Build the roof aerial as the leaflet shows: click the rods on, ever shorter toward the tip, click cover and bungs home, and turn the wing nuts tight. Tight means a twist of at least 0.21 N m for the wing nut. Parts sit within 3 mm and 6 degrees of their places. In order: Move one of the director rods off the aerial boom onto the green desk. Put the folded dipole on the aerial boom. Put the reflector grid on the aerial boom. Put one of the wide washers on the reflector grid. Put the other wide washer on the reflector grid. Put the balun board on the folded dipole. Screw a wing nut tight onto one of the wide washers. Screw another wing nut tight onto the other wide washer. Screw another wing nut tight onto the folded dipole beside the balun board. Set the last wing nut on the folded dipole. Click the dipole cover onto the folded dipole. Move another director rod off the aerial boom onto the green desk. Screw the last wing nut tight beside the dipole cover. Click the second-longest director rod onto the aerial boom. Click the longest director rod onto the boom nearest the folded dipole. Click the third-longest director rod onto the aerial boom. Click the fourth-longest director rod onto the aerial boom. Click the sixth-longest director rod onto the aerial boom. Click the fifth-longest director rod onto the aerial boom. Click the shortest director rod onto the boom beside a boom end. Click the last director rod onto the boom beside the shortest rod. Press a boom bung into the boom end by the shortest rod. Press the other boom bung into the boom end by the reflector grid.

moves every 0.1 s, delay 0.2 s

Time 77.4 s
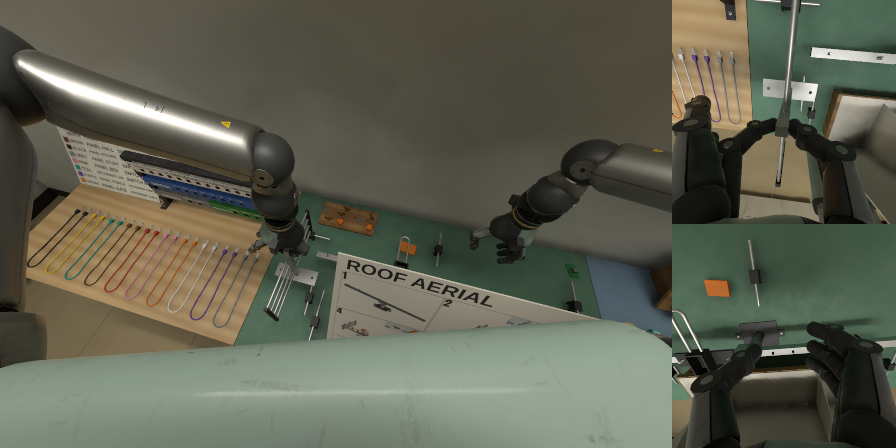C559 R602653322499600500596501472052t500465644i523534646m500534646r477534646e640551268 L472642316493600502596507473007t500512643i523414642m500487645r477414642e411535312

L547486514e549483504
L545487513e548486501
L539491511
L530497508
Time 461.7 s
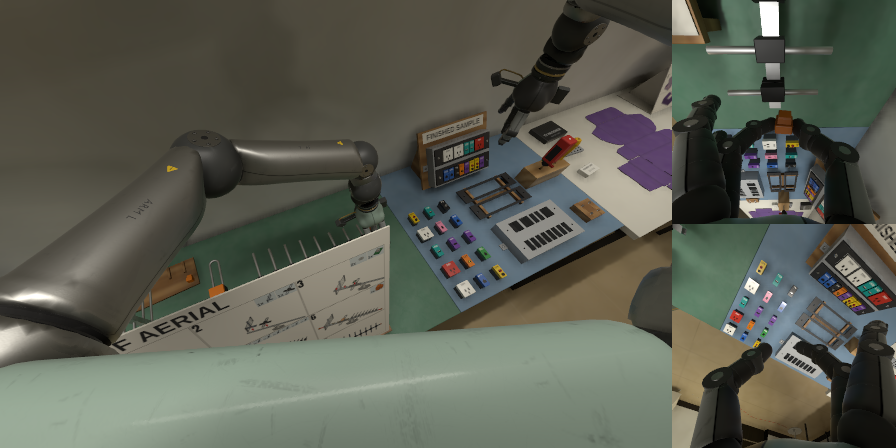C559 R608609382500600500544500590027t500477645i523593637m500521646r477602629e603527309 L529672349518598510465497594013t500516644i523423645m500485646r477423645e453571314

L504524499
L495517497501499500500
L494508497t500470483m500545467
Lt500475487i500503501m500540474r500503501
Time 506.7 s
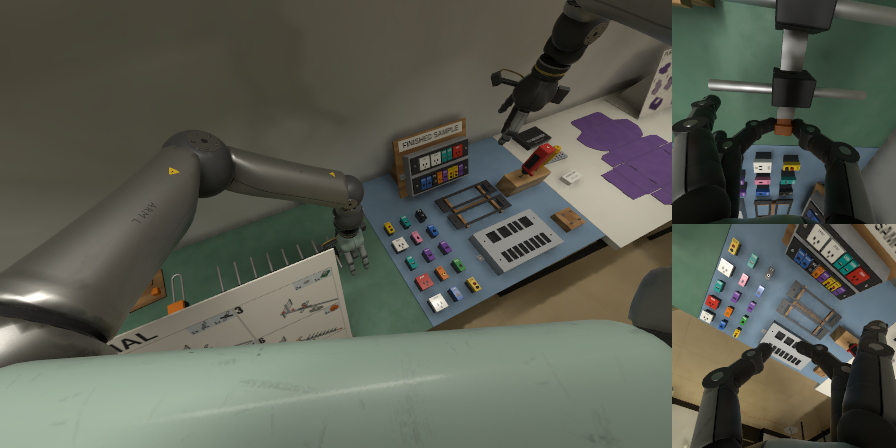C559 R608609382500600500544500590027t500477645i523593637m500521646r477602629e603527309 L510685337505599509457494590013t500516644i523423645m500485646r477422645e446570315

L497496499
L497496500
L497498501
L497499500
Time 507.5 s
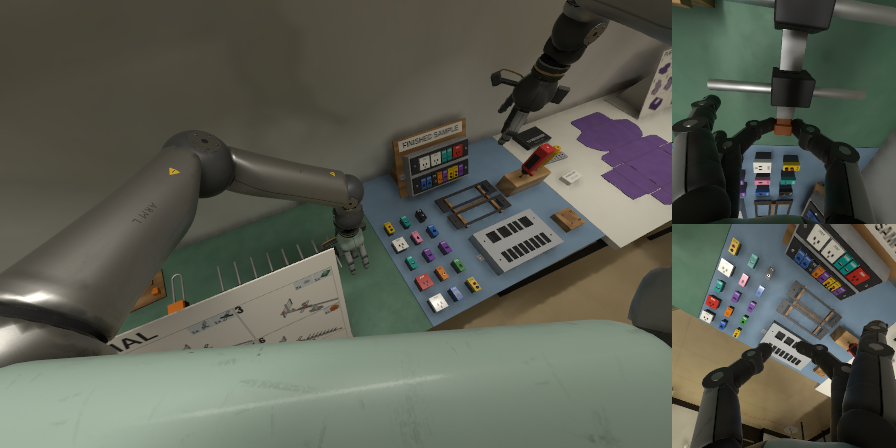C559 R608609382500600500544500590027t500477645i523593637m500521646r477602629e603527309 L510685337505599509457494590013t500516644i523423645m500485646r477422645e447570315

L496499500
L496498501
L495498502
L496499503
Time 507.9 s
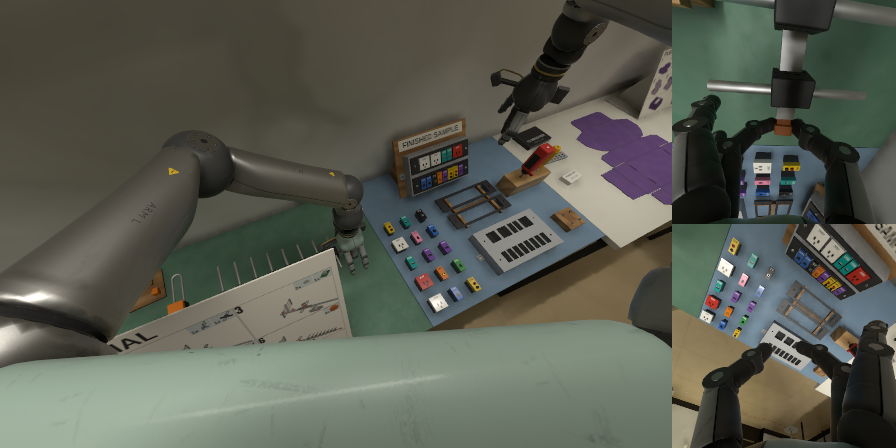C559 R608609382500600500544500590027t500477645i523593637m500521646r477602629e603527309 L510686337505599508457495590013t500516644i523423645m500485646r477422645e446570315

L497499500
L497499499
L496499499
L495499498
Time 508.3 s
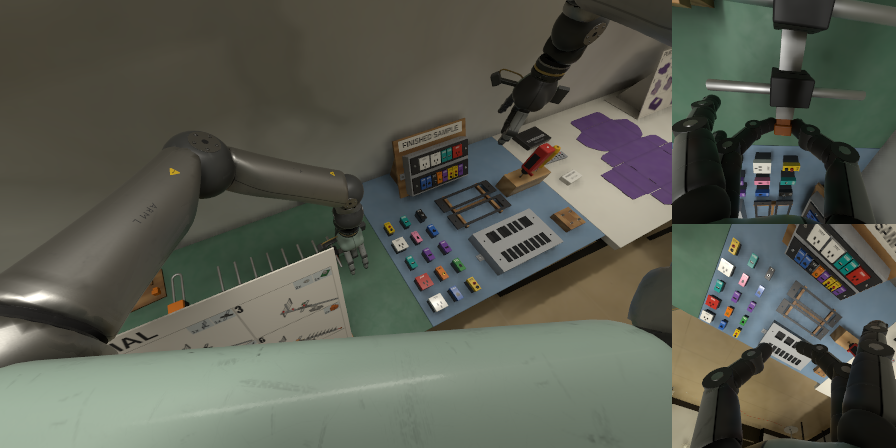C559 R608609383500600500544500590027t500477645i523593637m500521646r477602629e603527309 L510686337505600508457495590012t500515644i523423645m500485646r477422645e447570316

hold
L494499499
L495500500
L496501501
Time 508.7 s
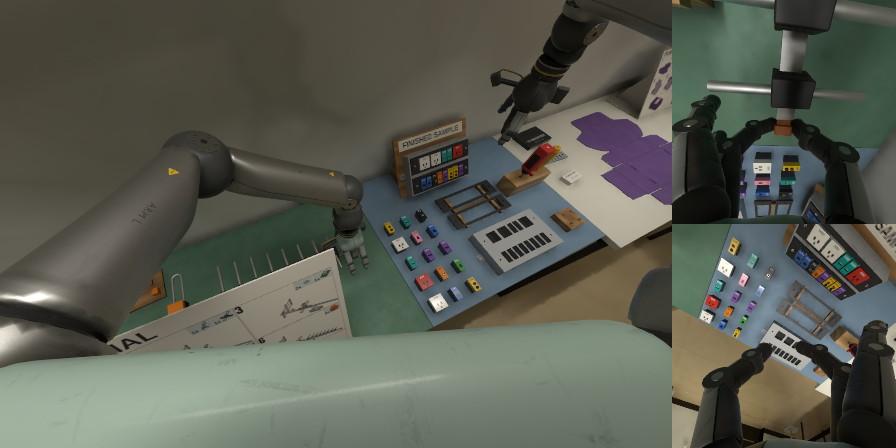C559 R608609382500600500544500590027t500477645i523593637m500521646r477602629e603527309 L510686337505599509457495590012t500515644i523423645m500485646r477422645e446570315

hold
L497501500
hold
L496500500
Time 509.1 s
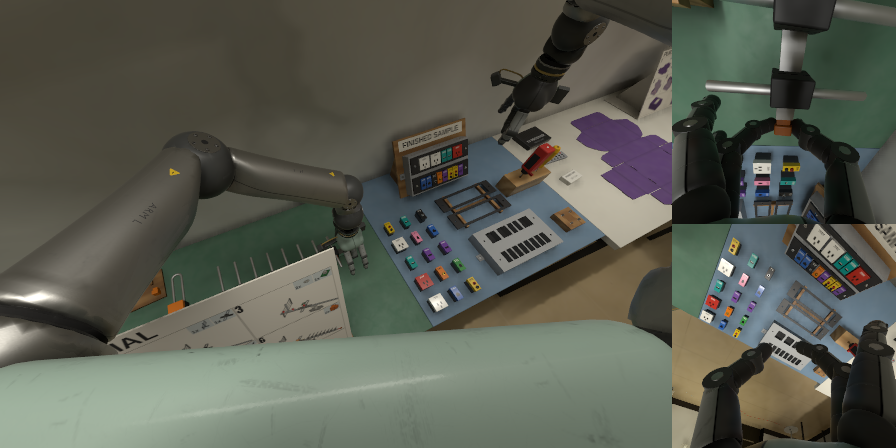C559 R608609383500600500544500590027t500477645i523593637m500521646r477602629e603527309 L510686338505599509457495590012t500515644i523423645m500485646r477422645e447571316

L495499499
hold
L494500499
hold
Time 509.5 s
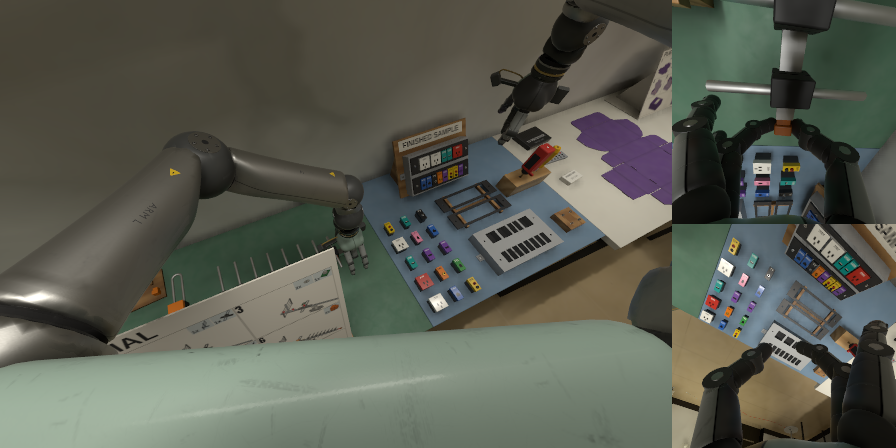C559 R608609383500600500544500590027t500477645i523593637m500521646r477602629e603527309 L510686337505599508457495590012t500515644i523423645m500485646r477422645e446571315

L496502498
L496500499
hold
L495500499
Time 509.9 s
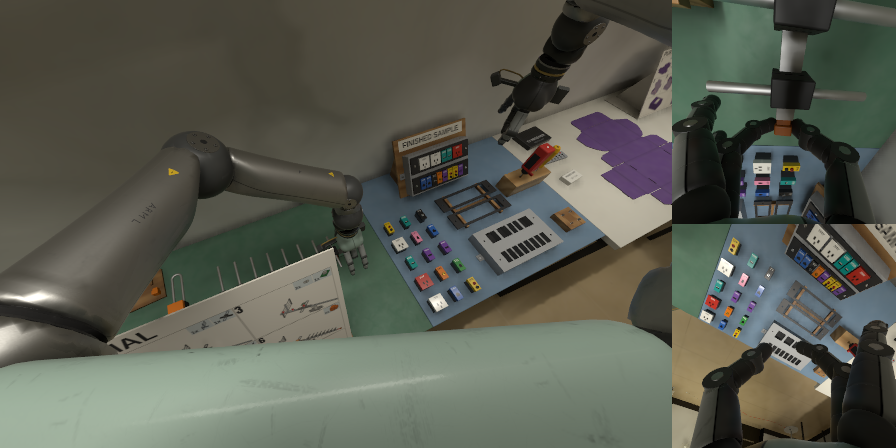C559 R608609383500600500544500590027t500477645i523593637m500521646r477602629e603527309 L510686337505599509457494590012t500515644i523423645m500485645r477422645e446571315

hold
L494500498
hold
L496501497
L496501498
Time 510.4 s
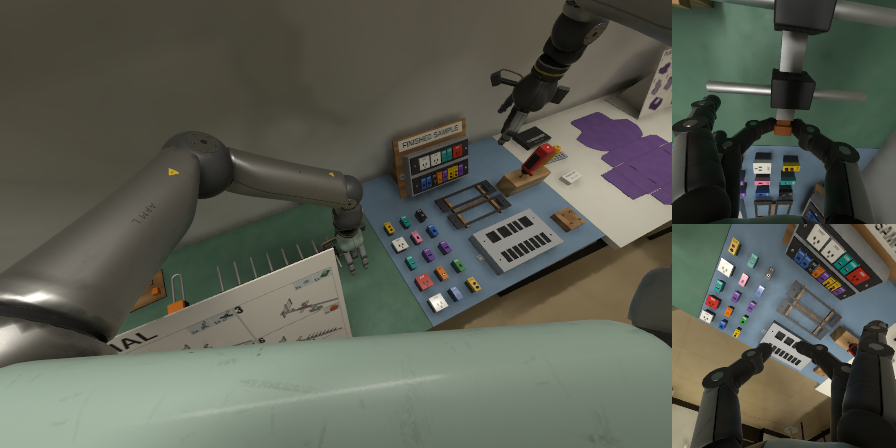C559 R608609383500600500544500590027t500477645i523593637m500521646r477602629e603527309 L510686337505599509457494590012t500515644i523423645m500485646r477422645e446571315

hold
L495500497
hold
L494500497
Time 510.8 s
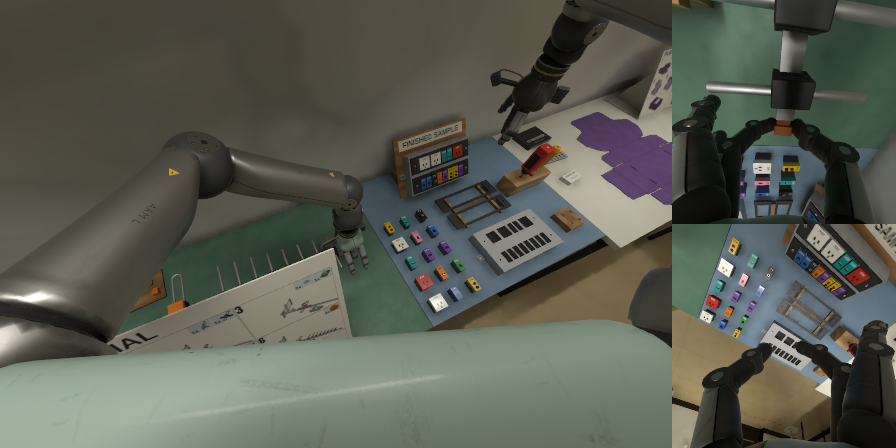C559 R608609382500600500544500590027t500477645i523593637m500521646r477602629e603527309 L510686337505599509457494590012t500515644i523423645m500485646r477422645e446571315

L495500497
L497500496
hold
L496500497
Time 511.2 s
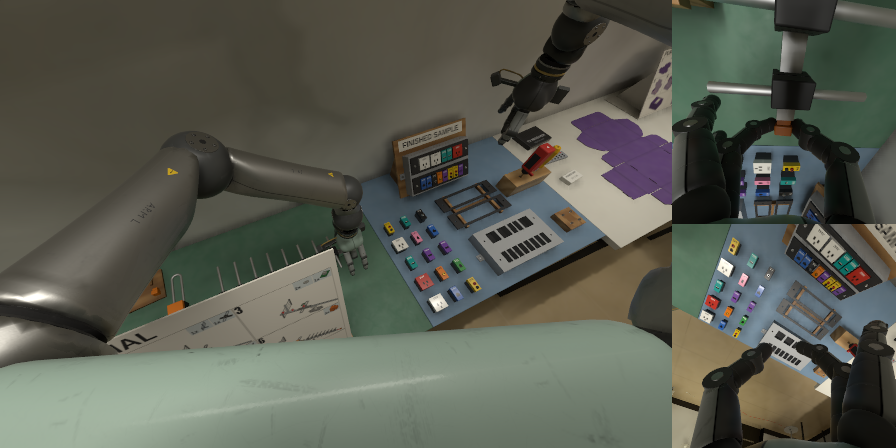C559 R608609382500600500544500590027t500477645i523593637m500521646r477602629e603527309 L509686337505599509457494590012t500515644i523423645m500485646r477422645e446571315

hold
hold
L499499499499500500500
L498499500497500499500
L498499500496500499500
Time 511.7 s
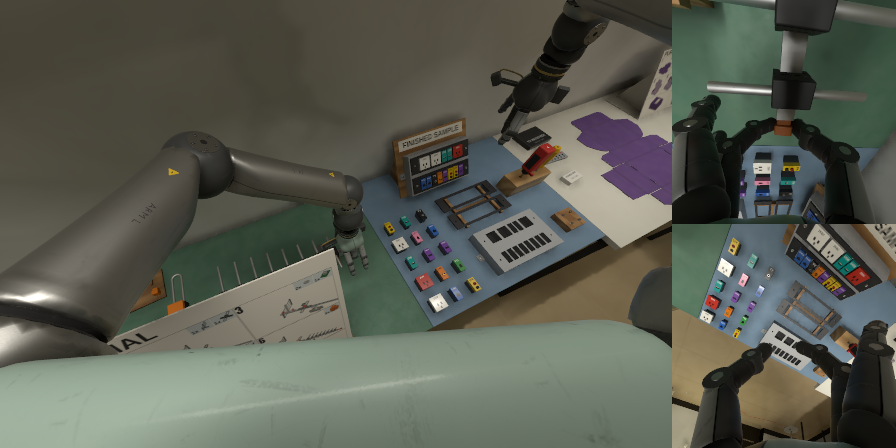C559 R608609382500600500544500590027t500477645i523593637m500521646r477602629e603527309 L510686337505599509457494590012t500516644i523423645m500485646r477422645e446571315

L498499500497500499500t500471484m500544468
L497499499t500469482m500548464
Lm500548463
L496499498
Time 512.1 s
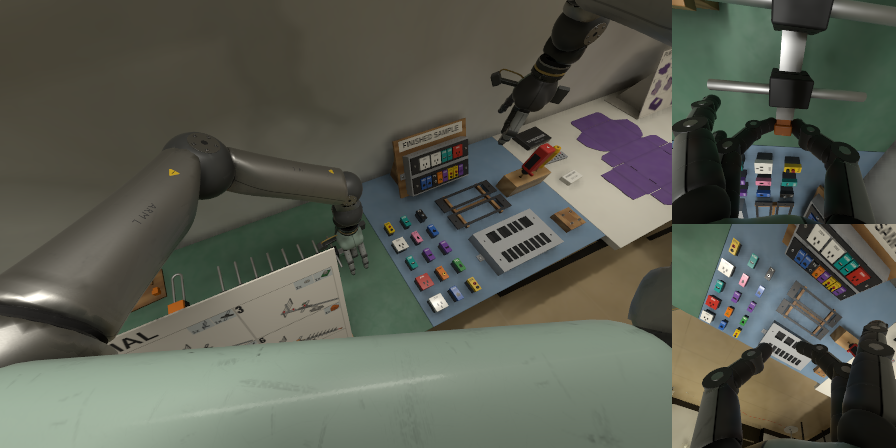C559 R608609383500600500544500590027t500477645i523593637m500521646r477602629e603527309 L510686337507600504457499590013t500515644i523423645m500485646r477422645e446571315

hold
hold
L498499499
L500499500
L502499501
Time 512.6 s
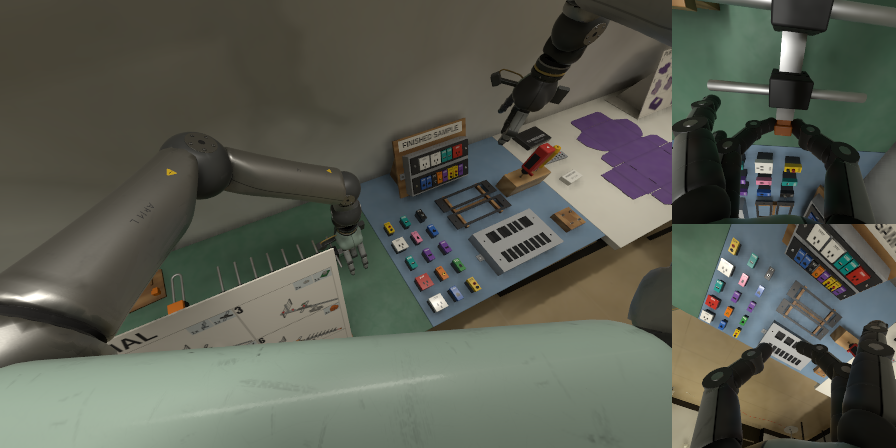C559 R608609382500600500544500590027t500477645i523593637m500521646r477602629e603527309 L510686337507600504457499590012t500516644i523423645m500485646r477422645e445571315

L503498501t500470483m500545467r500501500
Lt500475488i500503501m500540475r500503501
L500498500t500481492i500505502m500533482r500506502
Lt500486495m500526488r500504501
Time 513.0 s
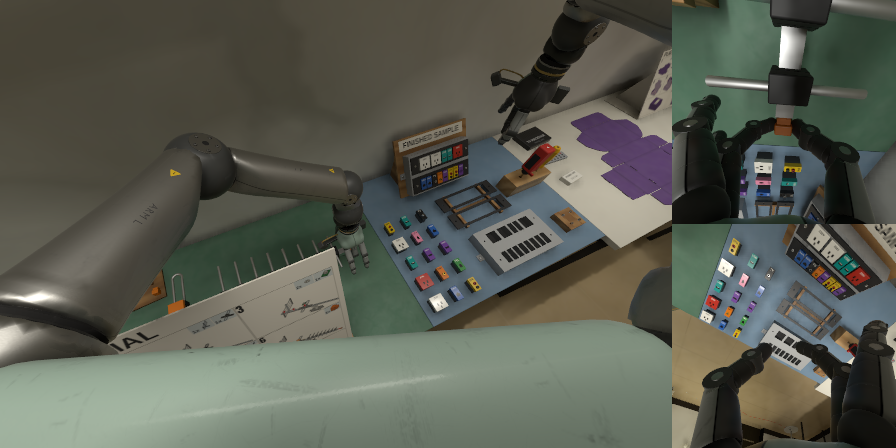C559 R608609383500600500544500590027t500477645i523593637m500521646r477602629e603527309 L511686338507600504457499590012t500516644i523423645m500485646r477423645e447571315

L498498498i500501500r500501500
L497499498t500485494i500498499r500497499
L496499498
hold
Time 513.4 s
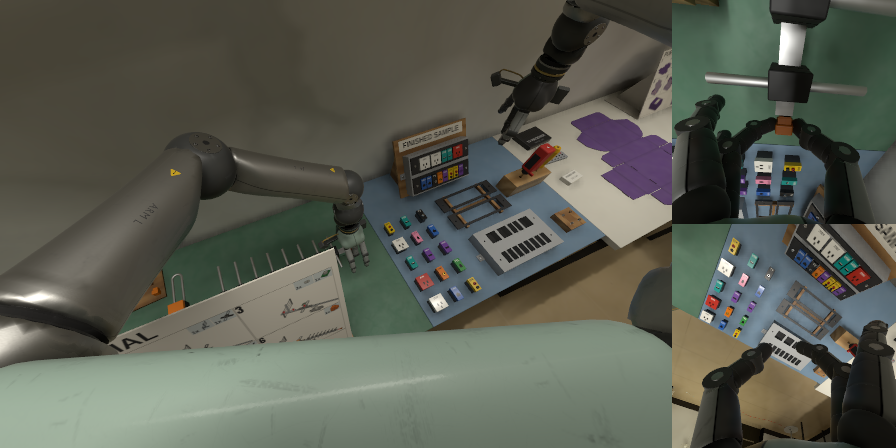C559 R608609382500600500544500590027t500477645i523593637m500521646r477602629e603527309 L511685338507600504457499590014t500517645i523427647m500485646r477427647e447571315

L498499498t500484493i500498499r500498499
L497499498499500500500
L497499498
Lt500480491i500499500m500530484r500499500
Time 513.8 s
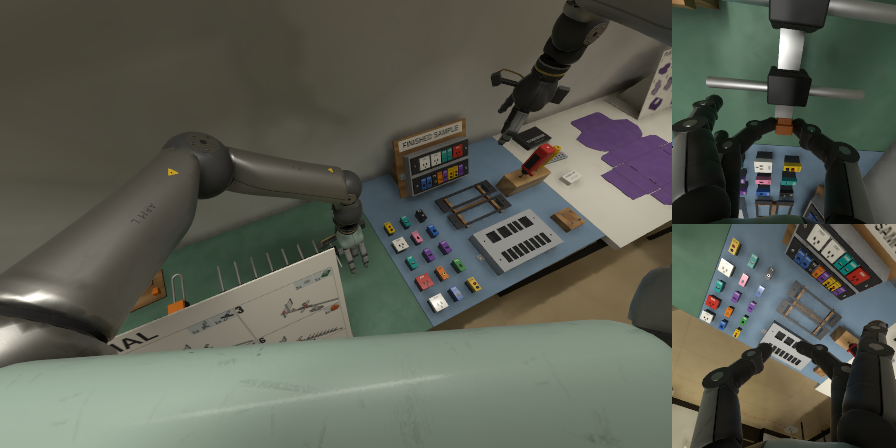C559 R608609383500600500544500590027t500477645i523593637m500521646r477602629e603527309 L510685338507600504457499590014t500517645i523424646m500485646r477424646e446571315

Lt500477489m500534480
Lt500474486m500538475
Lt500471484m500542471
Lt500466480m500547464
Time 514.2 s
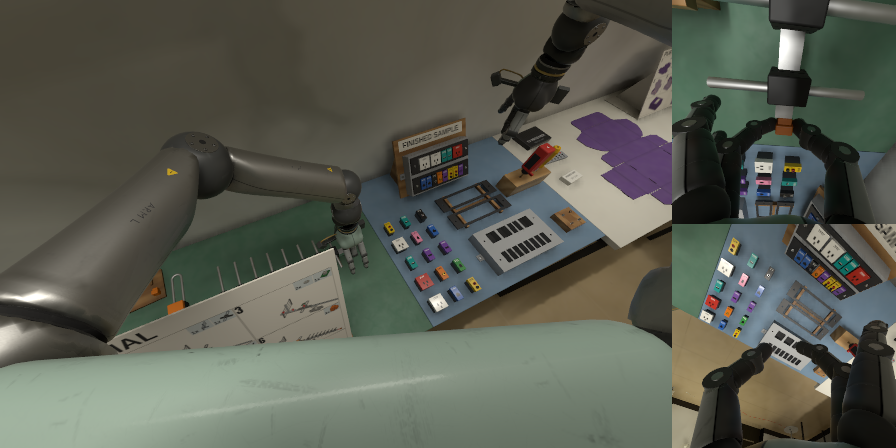C559 R608609382500600500544500590027t500477645i523593637m500521646r477602629e603527309 L510685337507600503457500590014t500517645i523423645m500486646r477422645e446571315

L499499498501500500500t500467480
L501500499
L502500499501500501500
Lt500472485i500501500m500542471r500502501
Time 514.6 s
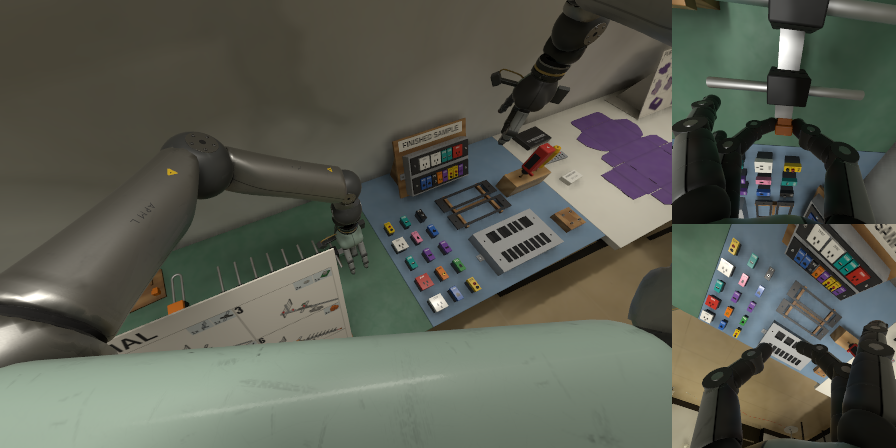C559 R608609382500600500544500590027t500477645i523593637m500521646r477602629e603527309 L510685337507600504457500590013t500516644i523423645m500486646r477422645e446571315

L500500499501499500500t500477489i500504502m500536479r500505502
L498500498t500483493i500505502m500528486
Lt500485494i500502501m500525488r500502501
L497499498i500499499r500499499
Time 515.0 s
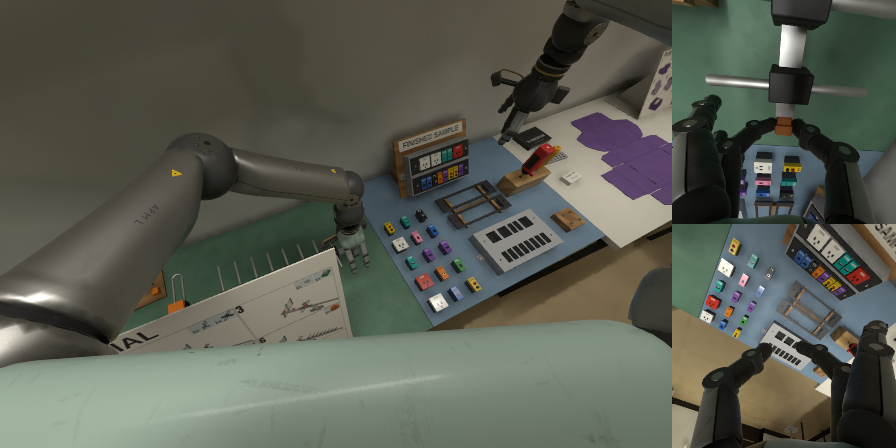C559 R608609383500600500544500590027t500477645i523593637m500521646r477602629e603527309 L511686338506600505457498590013t500516644i523424646m500485646r477424646e448571315

L496499498
L496499498i500497499r500497499
L496499498
L495499497t500480491i500498499m500530484r500498499
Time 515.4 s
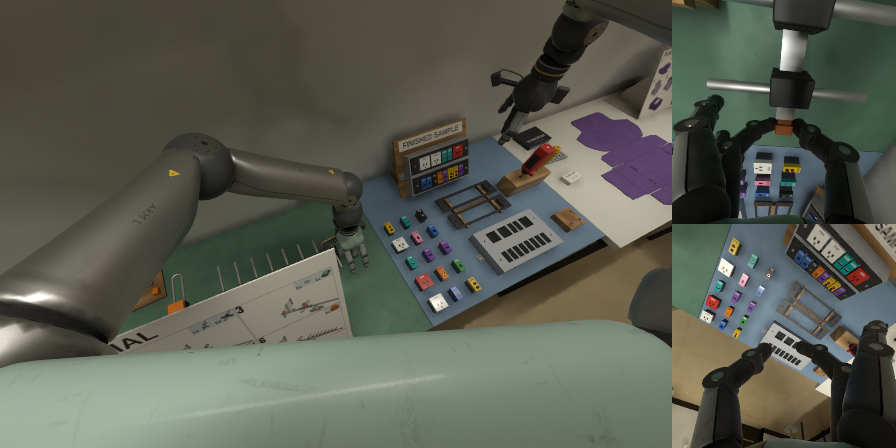C559 R608609383500600500544500590027t500477645i523593637m500521646r477602629e603527309 L510686337506600505457498590014t500517645i523425646m500485646r477426646e446571315

Lt500477489m500534480
Lt500474486m500538475
Lt500471484m500542471r500499500
Lt500468481m500545466
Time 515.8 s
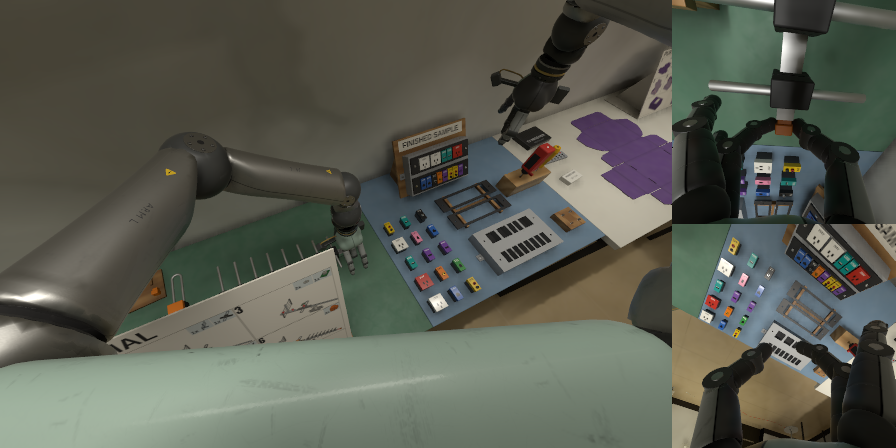C559 R608609382500600500544500590027t500477645i523593637m500521646r477602629e603527309 L510685337507600505457498590013t500517644i523423645m500485646r477423645e445571315

Lt500467480m500547464
L494500498
L493500497
L492500496
L491501496
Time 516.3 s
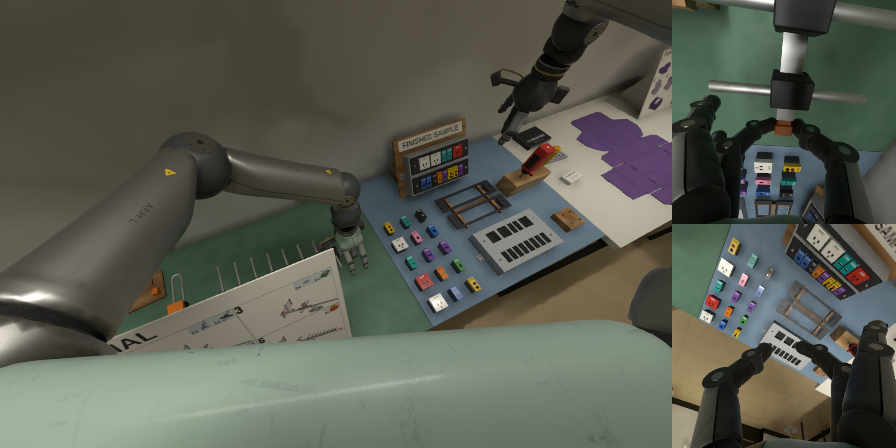C559 R608609382500600500544500590027t500477645i523593637m500521646r477602629e603527309 L509686337507600505457498590013t500516644i523423645m500485646r477422645e445571315

L490501496
L489501495
hold
hold
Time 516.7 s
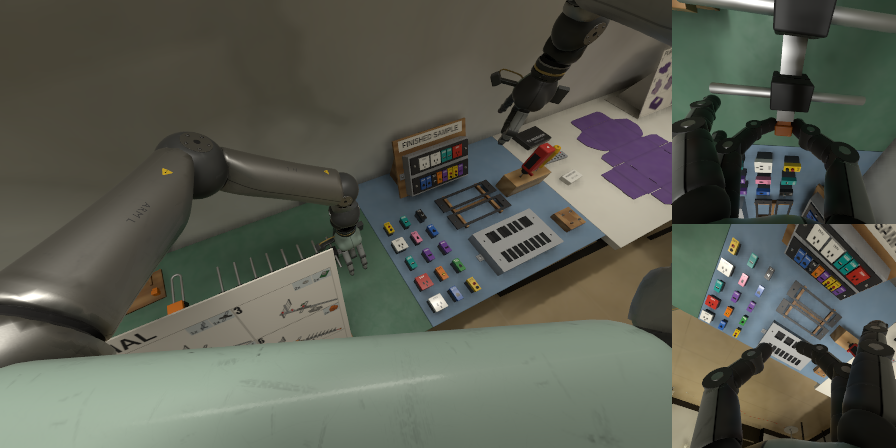C559 R608609382500600500544500590027t500477645i523593637m500521646r477602629e603527309 L509685336508600506457498590013t500516644i523423645m500486646r477422645e443571315

hold
L489501495
L488501495
L487502494
L486502494
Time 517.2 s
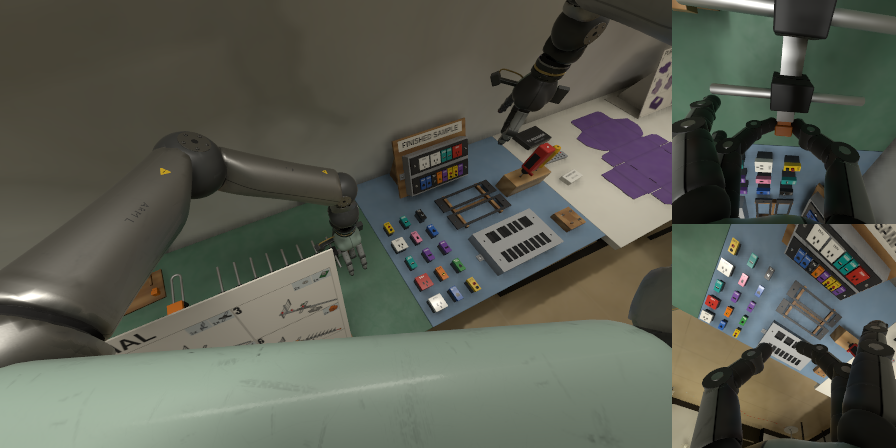C559 R608609382500600500544500590027t500477645i523593637m500521646r477602629e602527308 L508685336508600506457498590013t500516644i523423645m500486646r477422645e442571315

hold
hold
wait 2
L486503494
hold
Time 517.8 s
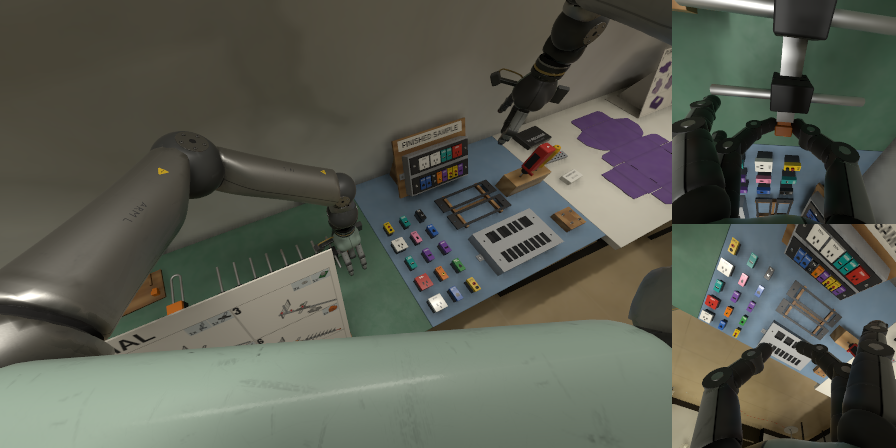C559 R608609382500600500544500590027t500477645i523593637m500521646r477602629e602527308 L508685336508599506457498590013t500516644i523423645m500486646r477422645e441571315

L486504494
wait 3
L489504496499500504500
L492503497498500505500
L494503498498500506500
L496503498498500506500
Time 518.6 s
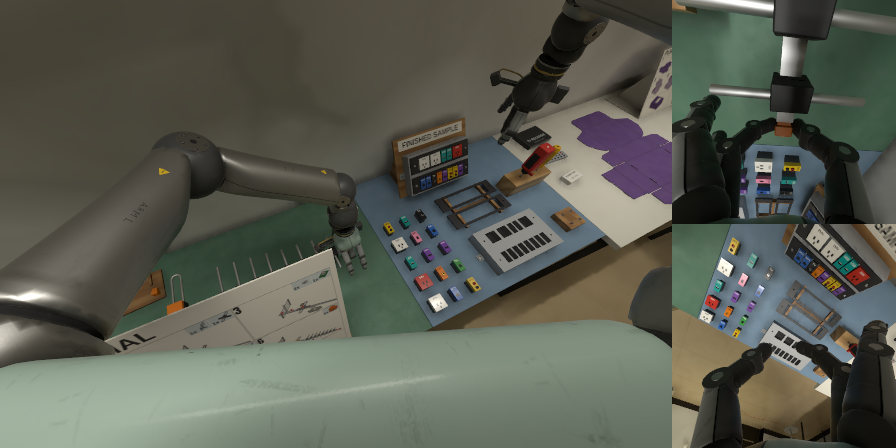C559 R608609382500600500544500590027t500477645i523593637m500521646r477602629e602527308 L508686336507600505457498590013t500516644i523423645m500485645r477422645e442571315

L496502498498500506500
L495502498498500505500
hold
hold
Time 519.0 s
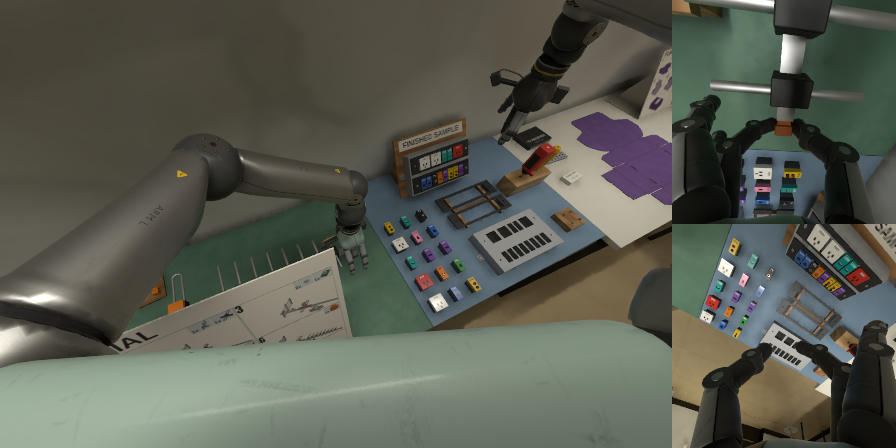C559 R608609383500600500544500590027t500477645i523593637m500521646r477602629e603527309 L509686337501600502457498590013t500516644i523423645m500485645r477422645e450571315

hold
L492502497
L491502496
L490502495
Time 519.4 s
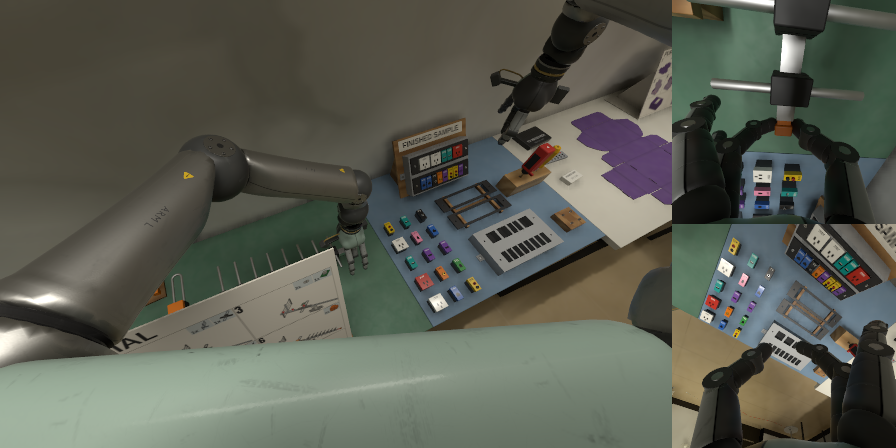C559 R608609383500600500544500590027t500477645i523593637m500521646r477602629e603527309 L509686337499600501457498590013t500516644i523423645m500486645r477422645e452571314

L489503495
L488503495
L487503494
R497498497 L486503494
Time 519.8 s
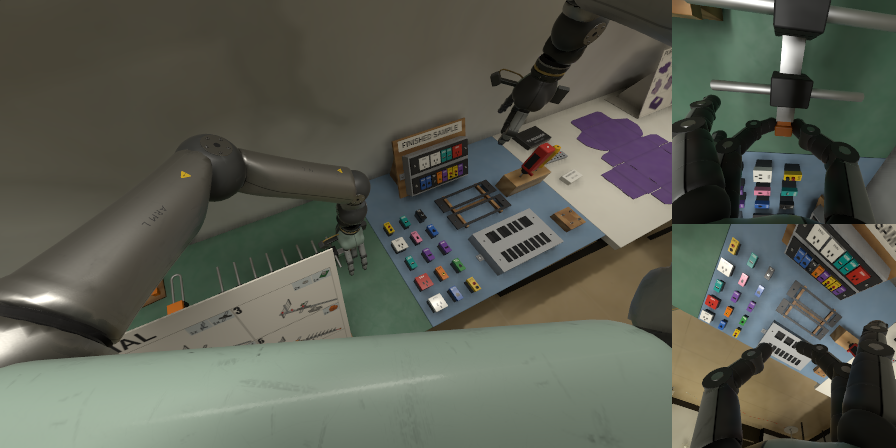C559 R608609382500600500544500590027t500477645i523593637m500521646r477602629e602527309 L508686336499600502457498590013t500516644i523423645m500486645r477422645e450571314

hold
L487504494
hold
hold
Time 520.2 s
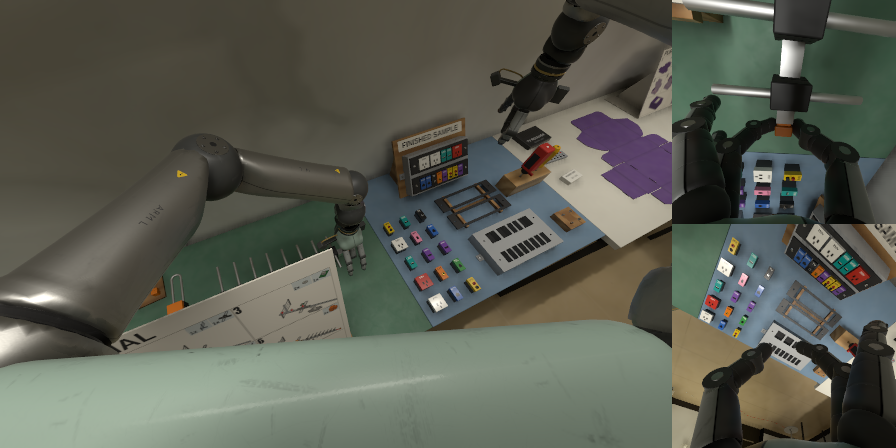C559 R608609382500600500544500590027t500477645i523593637m500521646r477602629e602527309 L508686336500600502457498590012t500516644i523423645m500486645r477422645e449571315

hold
hold
L493502497
L495501498
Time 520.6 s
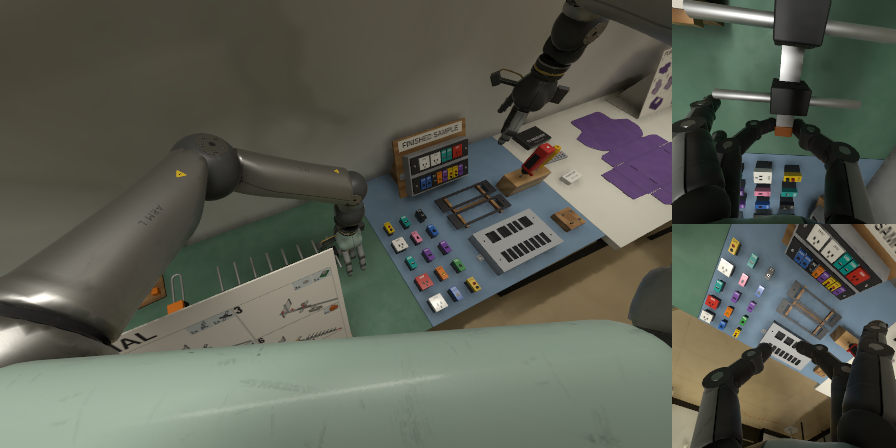C559 R608609382500600500544500590027t500477645i523593637m500521646r477602629e603527309 L507686336500600502457498590012t500516644i523423645m500486645r477422645e449571315

L497501499
L499500500
L501499501
L502499501
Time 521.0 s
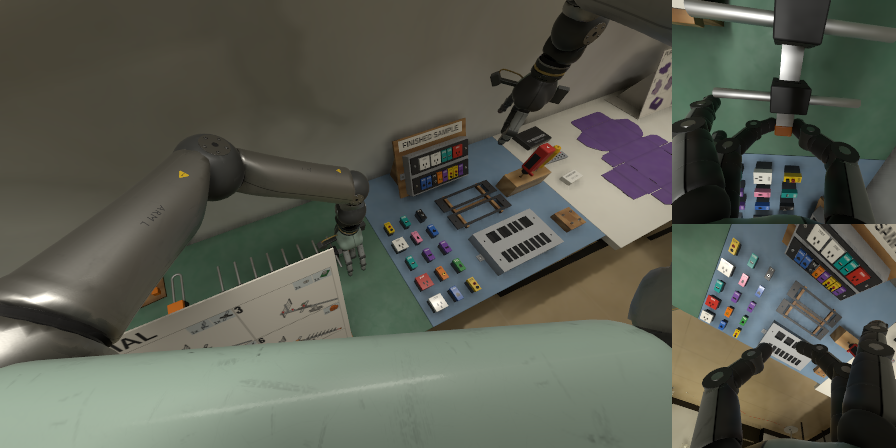C559 R608609383500600500544500590027t500477645i523593637m500521646r477602629e603527309 L508686336499600501457498590012t500516644i523423645m500485645r477422645e450571315

hold
hold
hold
Lt500482492m500527487
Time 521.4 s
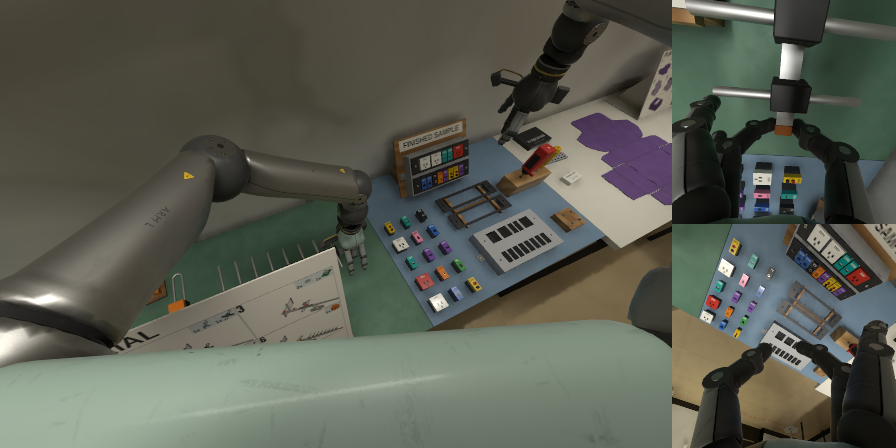C559 R609609383500600500544500590027t500477645i523593637m500521646r477602629e603527309 L509686337498600501457498590012t500516644i523423645m500485645r477422645e453572315

Lt500499500m500501500
L501499500t500501500m500500501
Lm500501500
L500500500t500501499m500501499
L499499499t500501500i500498499m500500499r500498499
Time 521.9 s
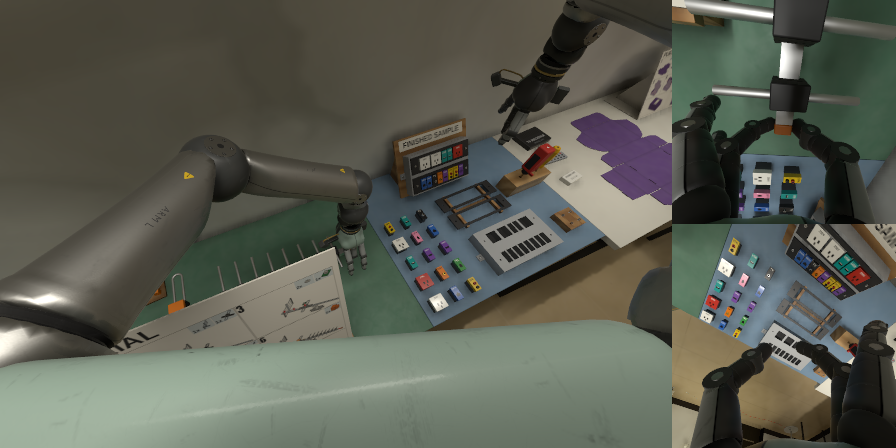C559 R609609383500600500544500590027t500477645i523593637m500521646r477602629e603527309 L509686337498600501457498590016t500517644i523423645m500483646r477422645e453572315

L499494499t500505500i500497499m500497499r500497499
L499488499t500506500i500486493m500496499r500487493
L498480501i500483491m500495500r500486492
L497474503t500503501i500484490m500497501r500486492
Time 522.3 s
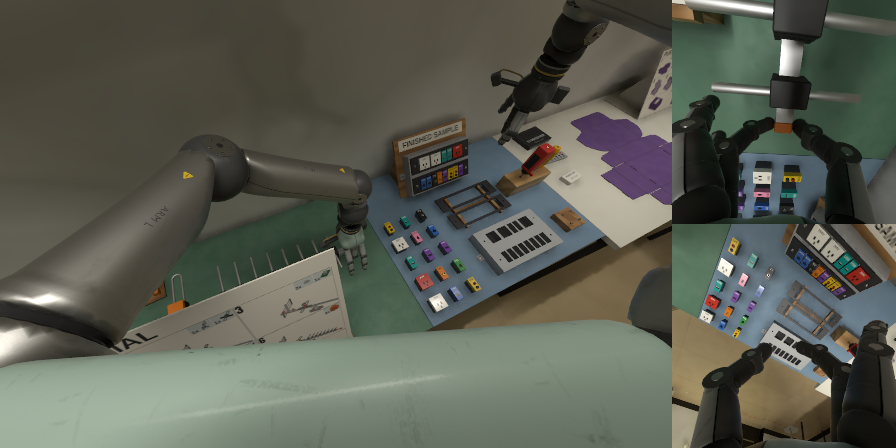C559 R608609383500600500544500590027t500477645i523593637m500521646r477602629e603527309 L509685337498600501457498590020t500519644i523421644m500482646r477421645e452571315

L493473511499500500500i500489492r500488491e497481504
L490475519r500490492
L488480524i500493494r500492494
L489486522499499500500
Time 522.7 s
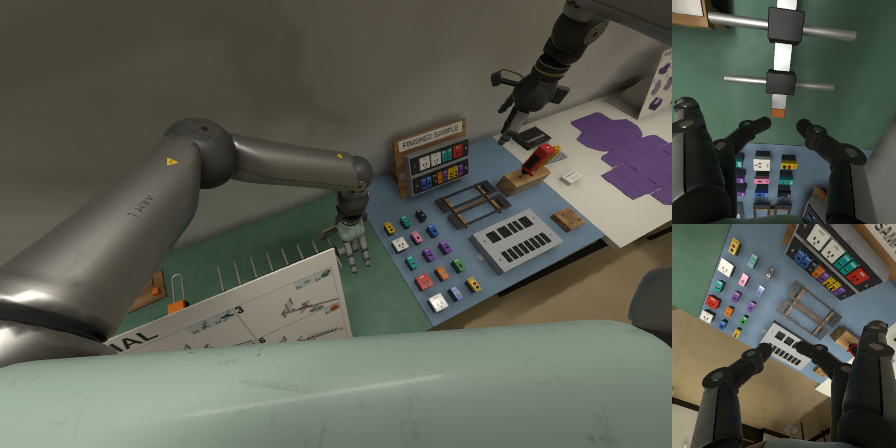C559 R608609383500600500544500590027t500477645i523593637m500521646r477602629e603527309 L508676339498600501457498590029t500524645i523404635m500477647r477405636e449564316

L491490517i500496496
L494493511i500498498
L496496504r500498498
hold
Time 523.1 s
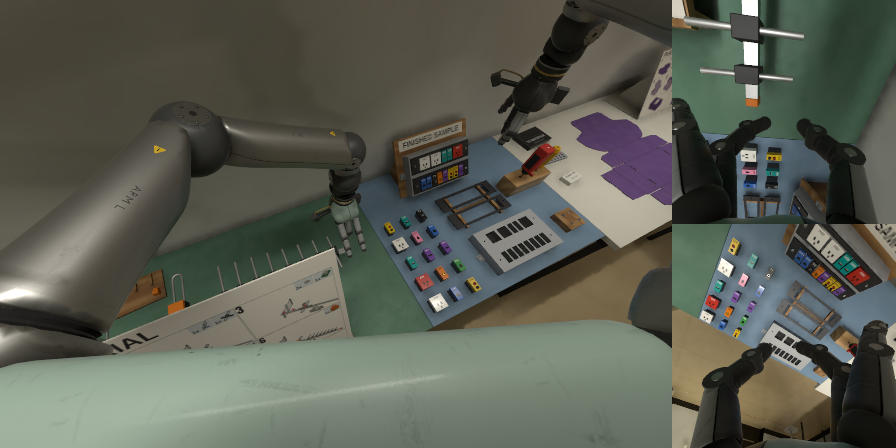C559 R608609383500600500544500590027t500477645i523593637m500521646r477602629e603527309 L504669349498600500457499590029t500524645i523398630m500477647r477399630e448560317

Li500496497
hold
Li500498498
hold
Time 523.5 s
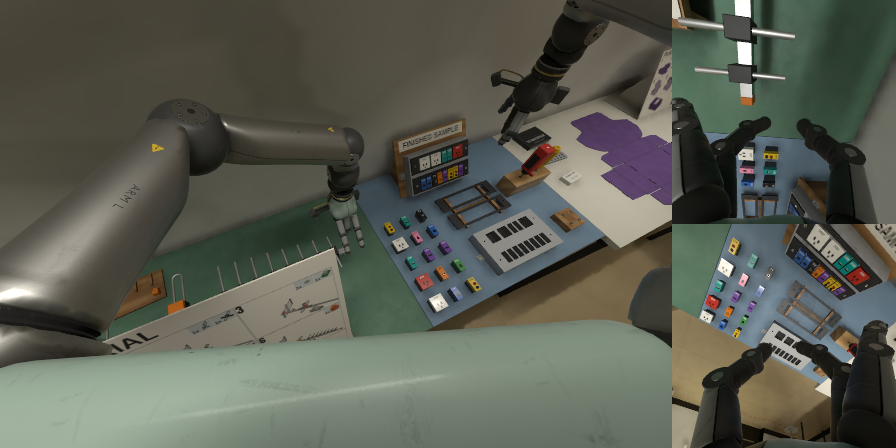C559 R608609382500600500544500590027t500477645i523593637m500521646r477602629e603527309 L503668350498600500457499590029t500524645i523400631m500477647r477399631e448560317

hold
L499500498
hold
hold
hold
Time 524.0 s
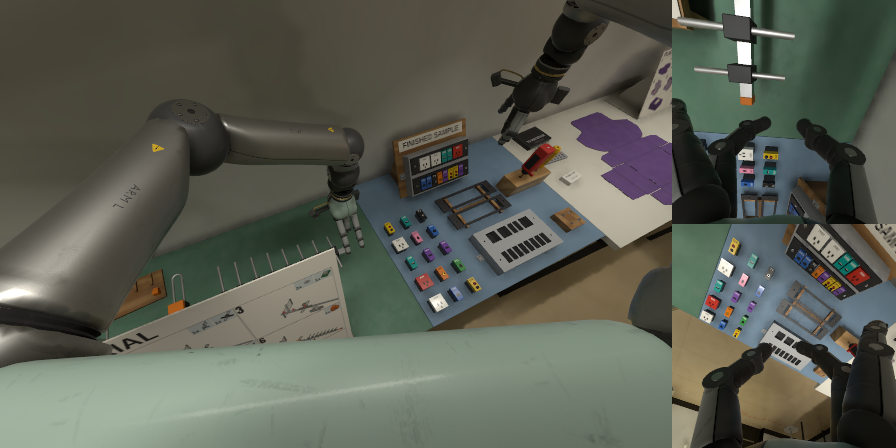C559 R608609382500600500544500590027t500477645i523593637m500521646r477602629e603527309 L503669350498600500457499590029t500524645i523398629m500477647r477399631e448560317

B499503500
B496511500
B492523500
L495498498500500499500 B487534500
